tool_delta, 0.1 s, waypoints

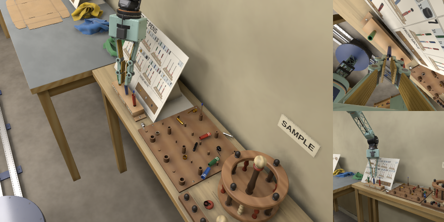R -169 751 932, -12 94 -32, 94 0 -35, 13. Camera 869, 0 71 71, 100 0 0

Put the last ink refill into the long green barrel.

R487507481498503489500
